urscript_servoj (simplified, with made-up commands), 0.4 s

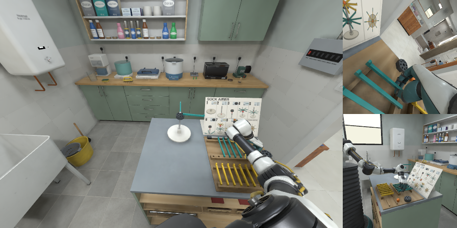R joints 6 52 67 17 -100 95, 254 -693 51, -20 9 -98, -46 -89 1, 4, tips 15 38 124, 23 57 126, 6 57 125, -10 40 62, -21 39 57. Torso joints 455. Base. Camera 69 -44 692, 72 -34 -60, -43 -90 0
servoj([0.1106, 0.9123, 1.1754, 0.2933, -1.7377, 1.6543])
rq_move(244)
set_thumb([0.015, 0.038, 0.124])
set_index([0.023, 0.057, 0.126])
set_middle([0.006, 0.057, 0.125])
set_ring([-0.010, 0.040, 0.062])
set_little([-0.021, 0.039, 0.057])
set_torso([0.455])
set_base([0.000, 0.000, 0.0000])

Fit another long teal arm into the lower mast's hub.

servoj([0.0757, 0.9929, 1.3055, 0.3771, -1.8076, 1.6320])
rq_move(255)
set_thumb([0.016, 0.046, 0.122])
set_index([0.023, 0.053, 0.124])
set_middle([0.006, 0.053, 0.124])
set_ring([-0.010, 0.041, 0.057])
set_little([-0.021, 0.039, 0.053])
set_base([0.000, 0.000, 0.0002])
